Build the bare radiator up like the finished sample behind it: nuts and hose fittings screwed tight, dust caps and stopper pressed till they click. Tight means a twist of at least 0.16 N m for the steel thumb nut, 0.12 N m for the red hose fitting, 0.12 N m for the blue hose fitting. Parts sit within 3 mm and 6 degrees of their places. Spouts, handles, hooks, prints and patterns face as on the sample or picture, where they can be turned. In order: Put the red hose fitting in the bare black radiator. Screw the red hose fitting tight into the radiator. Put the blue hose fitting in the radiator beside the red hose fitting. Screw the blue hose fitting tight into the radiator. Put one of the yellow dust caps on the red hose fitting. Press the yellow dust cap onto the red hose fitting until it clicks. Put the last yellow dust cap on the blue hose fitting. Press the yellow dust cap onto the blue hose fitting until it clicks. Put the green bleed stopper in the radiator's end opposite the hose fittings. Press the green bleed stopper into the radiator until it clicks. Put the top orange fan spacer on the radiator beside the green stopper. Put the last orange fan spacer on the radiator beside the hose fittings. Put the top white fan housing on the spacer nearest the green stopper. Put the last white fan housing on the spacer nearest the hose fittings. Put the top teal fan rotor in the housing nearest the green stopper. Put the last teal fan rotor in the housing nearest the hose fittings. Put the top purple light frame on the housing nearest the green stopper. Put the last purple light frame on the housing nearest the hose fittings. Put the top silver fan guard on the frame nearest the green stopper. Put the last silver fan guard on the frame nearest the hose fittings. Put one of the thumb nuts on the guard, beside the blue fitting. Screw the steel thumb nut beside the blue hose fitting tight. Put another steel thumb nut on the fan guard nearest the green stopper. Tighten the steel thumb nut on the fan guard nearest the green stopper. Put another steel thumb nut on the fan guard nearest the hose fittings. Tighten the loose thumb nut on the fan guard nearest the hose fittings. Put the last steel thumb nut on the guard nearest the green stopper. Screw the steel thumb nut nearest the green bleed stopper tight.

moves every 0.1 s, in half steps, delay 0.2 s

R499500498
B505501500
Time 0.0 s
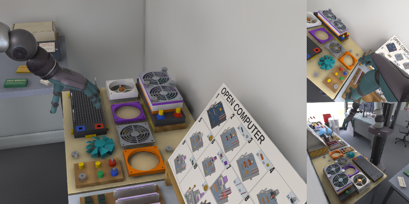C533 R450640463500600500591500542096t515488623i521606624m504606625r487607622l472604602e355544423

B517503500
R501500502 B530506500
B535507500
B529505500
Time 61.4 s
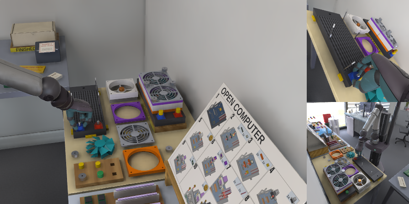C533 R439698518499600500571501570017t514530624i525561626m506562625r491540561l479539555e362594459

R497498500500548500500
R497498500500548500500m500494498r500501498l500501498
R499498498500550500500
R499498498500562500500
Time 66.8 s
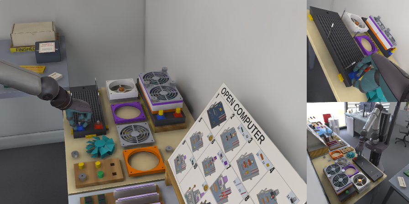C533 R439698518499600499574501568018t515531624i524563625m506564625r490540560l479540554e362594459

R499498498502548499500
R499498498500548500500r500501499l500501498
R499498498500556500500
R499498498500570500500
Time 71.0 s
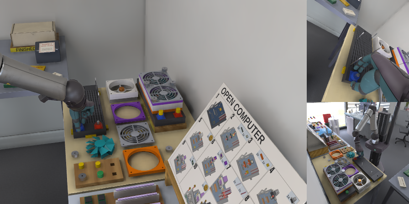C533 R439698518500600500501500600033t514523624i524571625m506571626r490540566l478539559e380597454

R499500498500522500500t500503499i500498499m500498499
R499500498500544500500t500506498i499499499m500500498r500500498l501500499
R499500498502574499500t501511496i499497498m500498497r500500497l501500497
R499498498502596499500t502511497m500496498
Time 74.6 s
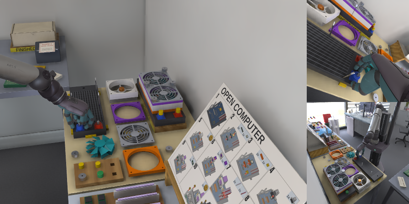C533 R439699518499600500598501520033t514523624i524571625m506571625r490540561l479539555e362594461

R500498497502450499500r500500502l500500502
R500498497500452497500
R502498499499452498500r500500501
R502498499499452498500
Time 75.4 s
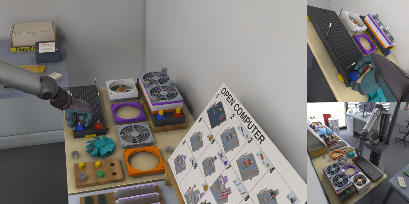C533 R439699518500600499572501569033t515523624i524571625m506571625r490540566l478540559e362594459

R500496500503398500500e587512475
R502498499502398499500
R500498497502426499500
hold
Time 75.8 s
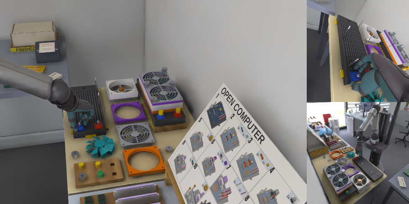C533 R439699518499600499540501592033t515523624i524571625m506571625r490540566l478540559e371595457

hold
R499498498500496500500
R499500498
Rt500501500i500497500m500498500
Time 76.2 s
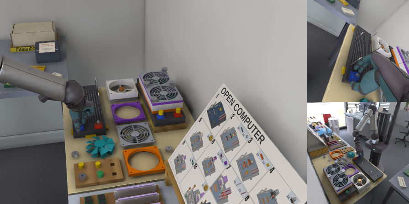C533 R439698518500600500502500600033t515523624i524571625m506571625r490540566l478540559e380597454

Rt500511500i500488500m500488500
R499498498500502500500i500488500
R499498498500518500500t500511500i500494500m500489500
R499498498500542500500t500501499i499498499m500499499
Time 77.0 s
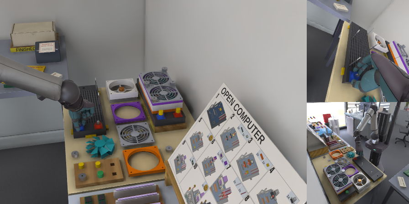C533 R439698518500600500514500599020t515528625i524563626m507563626r490540566l478540559e375596455

R499498498502564499500i499493498m500494498r500500497
R499498498502556499500l500500498
R499498498500552500500r500500497l500500498
R499498498500550500500
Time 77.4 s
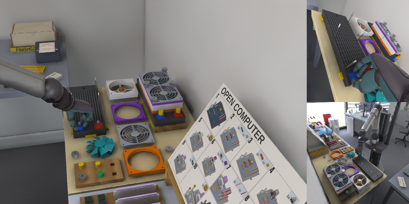C533 R439699518499600500563501578018t515530624i524562625m506562625r490540562l479540556e365594458

R497498500502548499500r500501497l500501498
R497498500502546499500
R497498500500546500500r500501498l500501498
R499498498500548500500
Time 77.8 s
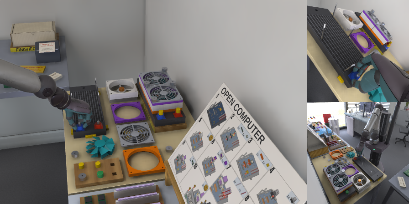C533 R439699518499600500582501557018t515530624i525562625m506563625r490540559l479541554e361594459

R499498498500556500500
R499498498500568500500i498493498r499501499l500500498e512502519
R499498498499580498500
R499498498499594498500
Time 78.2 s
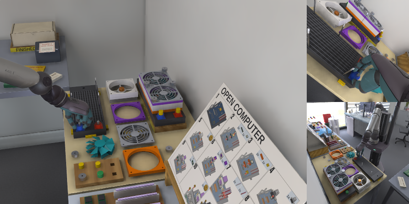C533 R439699518499600500594500533017t514530624i525562625m506563625r490541557l478541552e361594459

R499498498499606498500t503510497r500501499
R499498498499586498500
R499498498499554498500
hold
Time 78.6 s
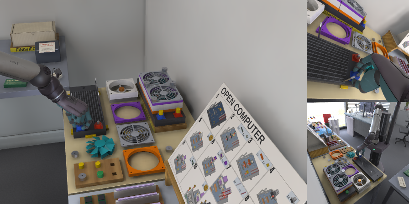C533 R439699518500600501599500485018t515530624i524562626m506563625r490542556l478541551e366595465

hold
hold
hold
Rt501507499i499496499m500496499
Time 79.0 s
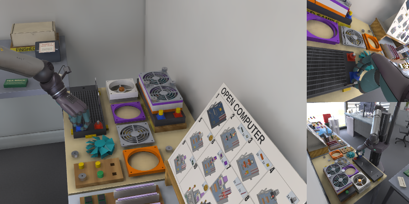C533 R439699518501600500593499463018t515530624i524562626m506562625r490543556l478541550e369595469

R499498498501496502500t500501500i500499500m500499500
R499498498501480502500t500498500i500502500m500502500
R499498498500458500500t500496500i500504500m500504500
R499498498500426500500t500493500i500508500m500508500r500499501l500499501
R499498496500404500500t500495500m500507499r500497503l500499503
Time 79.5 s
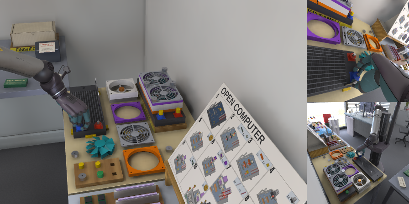C533 R439699518500600500595500467021t515528624i524564626m506564626r490543556l478541550e369595468

R499498496500408500500r500498506l501498506
R499498496502424499500m500501500
R499498498502438499500r500500503
R500498497502444499500r500500502l500500502
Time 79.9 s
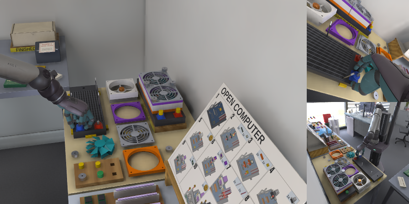C533 R439699518499600500599501515034t515523624i524571626m506572625r490540560l478540555e363594462

R500498497502448499500r500500502
R500498497502450499500r500500502l500500502
R502498499500452500500r500500502
R502498499499452498500r500500502l501500502
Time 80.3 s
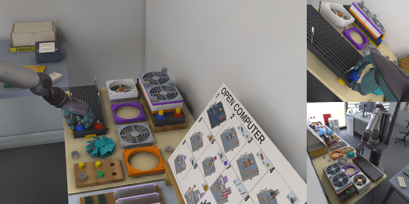C533 R439699518499600500589500545034t515522624i524571626m506571626r490540563l478539557e360594460

R502498499500452500500r500500502
R500500497502450499500e521502491
R500498500502440499500
R500498500502426499500
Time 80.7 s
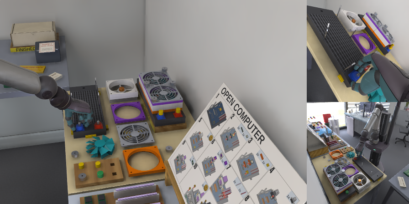C533 R439699518499600499576501564034t515522624i524571626m506571626r490540565l479539559e361594459

R501496502502414499500
R500498500503398500500e583514476
R502498499503396500500
R500498497503422500500
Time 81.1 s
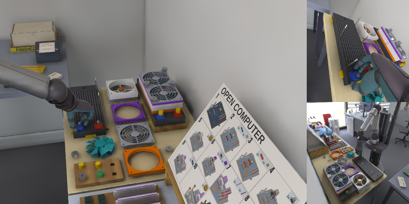C533 R439699518499600499541501591034t515522624i524571626m506571626r490540566l479539560e368595458

R500498497502456499500
hold
hold
hold
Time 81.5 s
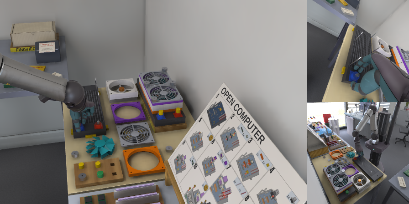C533 R439698518500600500501500600034t515522624i524571626m506571626r490540566l479539560e380597454

Rt500501500i500497499m500498499
R499498498500502500500t500512500i500486499m500487499
R499498498500506500500m500488500
R499498498500526500500t500511500i499493500m500490500
R499500498500550500500t501501499i499499499m500500499
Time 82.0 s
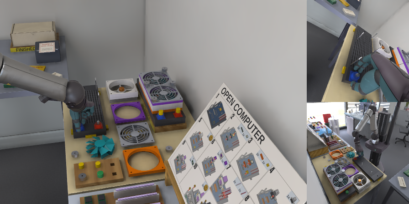C533 R439699518500600500501500600027t515525624i524567625m506568625r490540566l479539560e380597454

R498500497500578500500t501506498i498497499m500499498r500500499l500500499
R499500498500598500500t502510496i499494498m500497497r500500497l500500497
R499500498500592500500t502512497i499494498m500495498
R499498498500578500500r500500497
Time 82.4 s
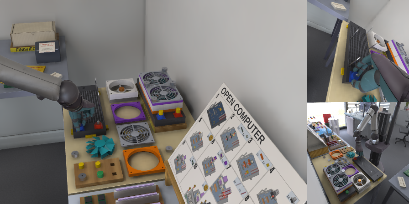C533 R439699518499600500523500597019t514528625i524562626m506563625r490540566l479539559e374596456

R499498498500562500500r500500497l501501498
R499498498499556498500l501501498
R499498498500552500500t502510497r500500497l501501498
R499498498502550499500r500500497l500500498
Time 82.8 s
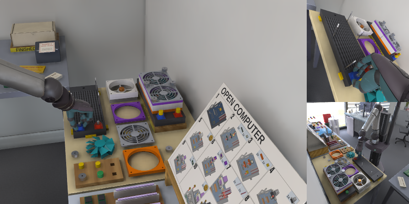C533 R439699518499600500562501579018t514530624i524562625m506563625r490540563l479539557e364594458

R499498498502548499500
R497498500502548499500r500501497l500500498
R499498498500548500500
R499498498500552500500
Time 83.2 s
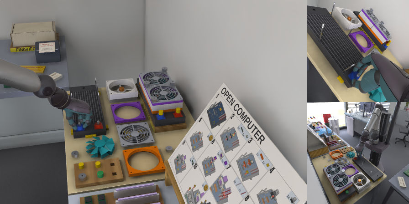C533 R439699518499600500582501557018t514530624i524562625m506563625r490540559l479540554e361594459

R499500498500562500500t503509498i498493498r500501499l500501499
R500498500500574500500e517500525
R500498500499588498500
R500498500499604498500i499493498r499501499l500501499
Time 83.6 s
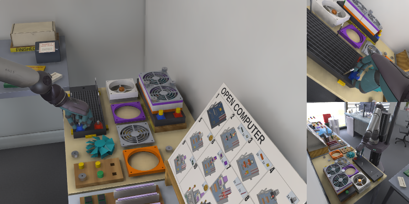C533 R439699518499600500596501529018t514530624i524563625m506563625r490541557l479541552e361594460

R499498498499602498500
R499498498499572498500
hold
hold
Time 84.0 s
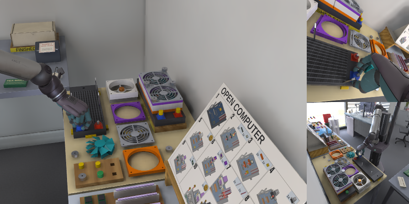C533 R439699518500600501597501477018t514530624i524562625m506563625r490542556l478542551e366595466

hold
hold
Rt503509498i499495499r500501500
R499498498500496500500t501504499i500498499m500498499
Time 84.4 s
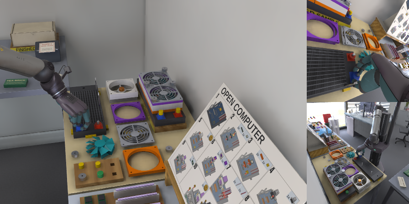C533 R439699518500600500593500462018t514530624i524562625m506562625r490542556l478542551e369595469

R499498498500480500500t500499500i500501500m500501500r500499500
R499498498500458500500t500497500i500503500m500503500r500499500
R499498498501428502500t500495500i500505500m500505500
R498500497501406502500t500493500i500507500m500507500r500500503l500499503
R499498496502408499500t501496500r500499504
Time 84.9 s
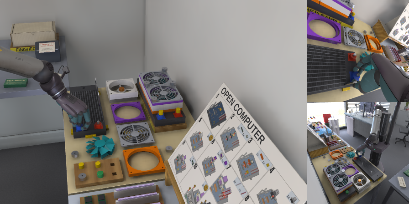C533 R439699518500600500596500471021t514528624i524564625m506564625r490542556l478542551e367595467

R499498496502422499500i499503500m500503500r500499507l501498506
R500498497502436499500l500499503
R500498497500444500500r500500503l500500503
R500498497502446499500r500500502l500500502
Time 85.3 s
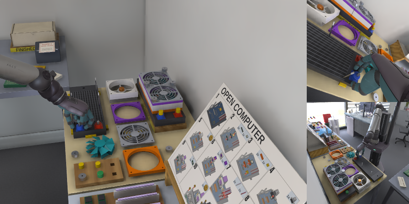C533 R439699518499600500598501519033t515523624i524571625m506571625r490541560l478541554e362594461

R500498497500448497500r500500502
R500498497500450497500r500500502
R500498497499452498500r500500502l501500501
R502498499500452500500
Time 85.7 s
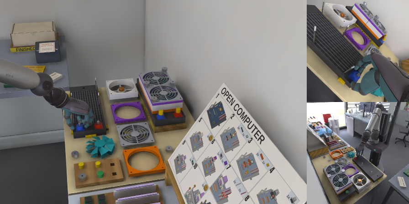C533 R439699518499600500589501545033t515523624i523571625m506571625r490541564l478540558e360594460

R502500499500448500500e525502490
R500498500503436500500l500499501
R500498500502424499500
R500496500503408500500
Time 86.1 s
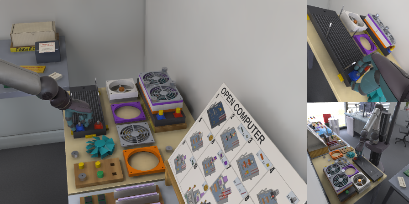C533 R439699518499600499574501567033t515523624i523571625m506571625r490541566l479540559e362594459

R501496502502396499500
R502498499503400500500
R500498497503428500500
hold
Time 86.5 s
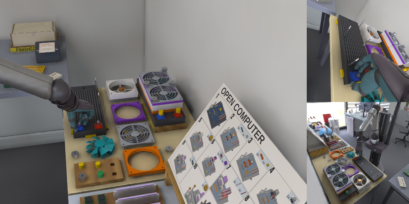C533 R439699518499600499539501592033t515523624i523571625m506571625r490541566l478539560e372595457

hold
hold
R499500498
Rt500503500i500496500m500497500
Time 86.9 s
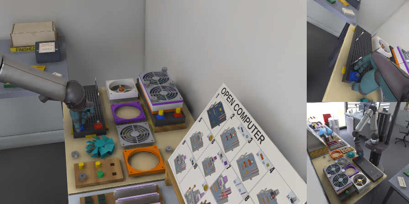C533 R439699518499600500502500600033t515523624i523571625m506571625r490541566l478539560e380597455

Rt500512500i500488500m500488500
R499498498499504498500i500488500
R499498498499520498500t500510500i500494500m500493500
R499500498500544497500t500501499i500498499m500500499
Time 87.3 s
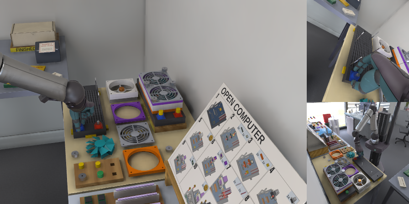C533 R439699518499600500501500600021t515529624i524564626m506564625r490541566l478539560e380597455

R499500498502574499500t501506498i499497498m500498498r500500498l501500499
R499500498502596499500t502510496i499494497m500495497r500500497l501500497
R498498497500596500500t502511497i499494498
R499498498499580498500t502512497i499493498m500494498r500500497l501500497
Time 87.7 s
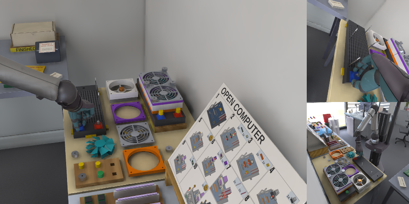C533 R439699518500600500528500596019t514529624i524563625m506563625r490541565l479539559e374596456

R499498498499564498500r500500497l501500497
R499498498502554499500t503511497
R499498498502550499500r500500497l500500498
R499498498502550499500l500500498
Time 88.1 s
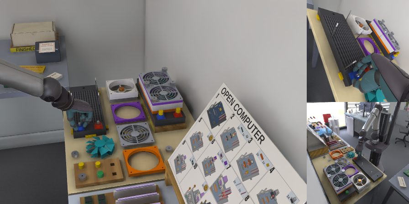C533 R439699518500600499567501574018t514530624i524563625m507563625r490540561l479539555e364594458

R497498500500548500500
R497498500500548500500r500501497l500501498
R499498498500548500500
R499498498500550500500
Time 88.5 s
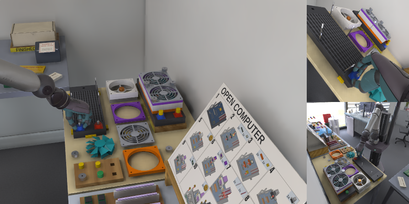C533 R439699518500600499583500556018t515530624i524563625m507563625r490540559l479539553e361594459

R499498498500560500500
R499498498500574500500r499501499l500501499e516502523
R500498500499586498500
R500498500499600498500
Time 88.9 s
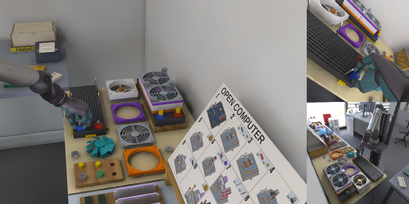C533 R439699518499600500595501531018t515530624i524563625m507563625r490541557l479540552e361594460

R499498498499604498500r500502499l500501500
R499498498499578498500
R499498498499544498500
hold
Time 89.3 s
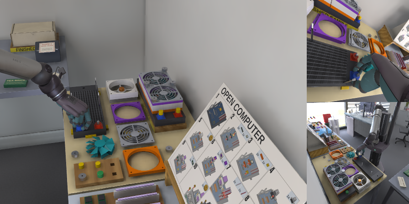C533 R439699518499600500596500473018t515530624i524562625m507563625r490543556l478542551e366595466

R499498498500506500500
hold
hold
Rt503511497
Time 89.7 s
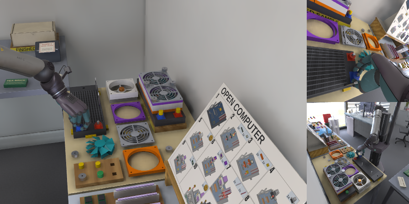C533 R439699518500600499592500462018t515530624i524562625m507563625r490543556l478542551e369596469

Rt502505499i499497499m500497499
R499498498500496500500t500499500i500501500m500501500
R500498500500478500500t500498500i500502500m500502500
R499498498500458500500t500496500i500504500m500504500
R499500498501428502500t500493500i500507500m500507500r500498502l500499502
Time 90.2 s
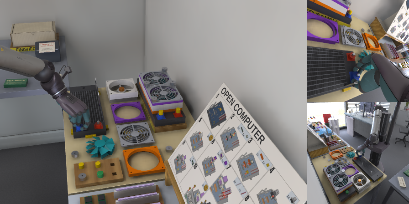C533 R439699518500600499592500462019t515529624i524563625m507563625r490543556l478542551e369596469

R499500496501406502500t500495500r500499504l500499503
R499498496500408500500r500498507l501498506
R500496497502422499500i499501500l501499504
R499496498502436499500r500500504l500500503
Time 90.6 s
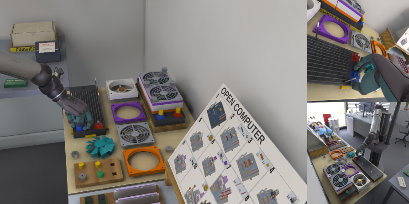C533 R439699519499600499600501494032t515523624i524570625m507570625r490542558l478541552e364595464

R500498497502442499500r500500502l500500502
R500498497502446499500r500500502
R500498497502448499500
R500500497499450498500r500500502l501500501
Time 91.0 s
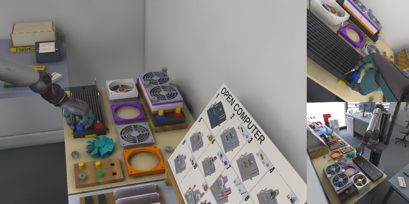C533 R439699518499600499594501535034t515522624i524571625m507571625r490541563l478540557e361594460

R500498497499452498500r500499501
R502500499500452500500r500499501
R502498499502448499500l500499501e525502490
R500498500502438499500
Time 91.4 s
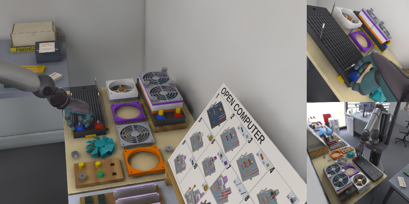C533 R439699518500600499580501560034t515522624i524571625m507571625r490541565l479540559e361594459

R500496500502430499500
R500496500503418500500
R500498500503406500500
R502498499503400500500
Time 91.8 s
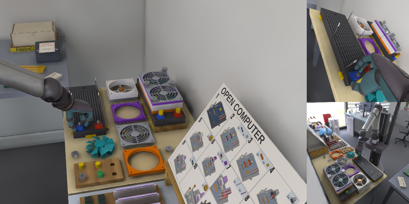C533 R439699518500600499558501582034t515522624i524571625m507571625r490540566l478539559e365594458

R500498497502424499500
R500498497
hold
hold
